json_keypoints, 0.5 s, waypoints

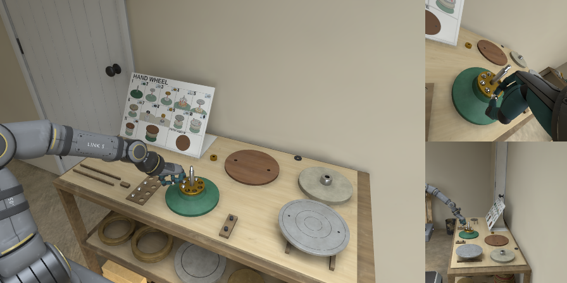R 486 -47 98, 13 8 -99, 67 -74 2, 5, tips 15 26 90, 15 49 92, 6 37 53. Base. Camera -71 -422 701, 77 33 -55, 41 -91 2
{"arm": {"points": [470.6, -56.6, 216.6, 477.3, -37.6, 97.7, 494.0, -56.1, 98.3], "thumb": [14.6, 25.6, 90.4], "index": [15.4, 48.9, 92.0], "middle": [5.7, 37.3, 52.6]}, "base": [0.0, 0.0, 0.000]}

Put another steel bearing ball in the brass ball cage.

{"arm": {"points": [487.2, -92.7, 198.5, 501.8, -75.3, 80.3, 509.7, -93.7, 80.2], "thumb": [15.3, 31.4, 88.1], "index": [16.2, 43.5, 88.5], "middle": [5.7, 37.4, 52.5]}, "base": [-0.2, -0.2, 0.000]}
